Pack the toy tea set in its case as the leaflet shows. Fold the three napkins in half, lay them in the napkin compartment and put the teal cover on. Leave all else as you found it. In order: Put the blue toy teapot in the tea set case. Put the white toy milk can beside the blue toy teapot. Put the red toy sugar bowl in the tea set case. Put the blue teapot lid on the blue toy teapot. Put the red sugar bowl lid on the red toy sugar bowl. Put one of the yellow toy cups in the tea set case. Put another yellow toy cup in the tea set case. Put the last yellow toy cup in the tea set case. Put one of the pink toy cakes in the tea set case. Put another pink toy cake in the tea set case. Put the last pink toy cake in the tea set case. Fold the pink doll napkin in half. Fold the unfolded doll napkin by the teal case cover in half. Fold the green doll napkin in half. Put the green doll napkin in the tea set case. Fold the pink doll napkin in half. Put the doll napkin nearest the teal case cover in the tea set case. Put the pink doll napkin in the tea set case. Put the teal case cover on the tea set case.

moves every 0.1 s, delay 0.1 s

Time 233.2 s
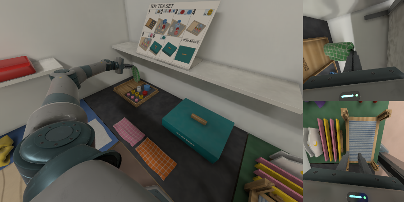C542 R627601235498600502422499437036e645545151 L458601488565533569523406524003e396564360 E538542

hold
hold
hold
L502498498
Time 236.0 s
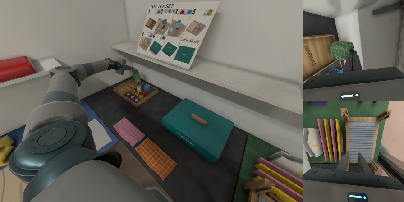C542 R627601235498600502422499437036e645545151 L459608486560547565533412534003e397561361 E538542

L483516482490498511500
Re501501501 L483517482490498511500e497488499
L483517482490499511500
L483517483490499511500
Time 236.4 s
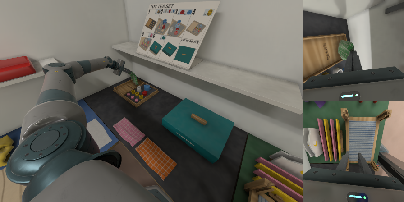C542 R627602235498600502422499437036e645545151 L453614479551563559543422546003e394556359 E538542

L484519483490499510500
L485520484491498510500
L486520485491499511500
L486520485491499511500
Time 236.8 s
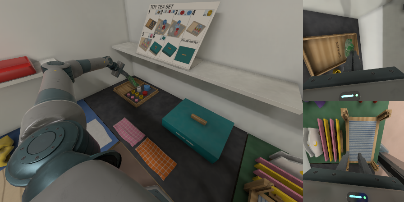C542 R627602235498600502422499437036e645545151 L447622474541575552552434555003e394554359 E538542

L487520486490499511500
L486521486490499511500
L486522486490499511500
L487522486490499511500
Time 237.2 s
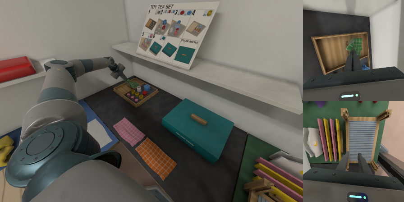C542 R627602235498600502422499437036e645545151 L442630469530586542559449562003e396554361 E538542

L488523486489499512500
L489523487488500513500
L490523488488500513500e530501518
L489524489488500513500e534502519
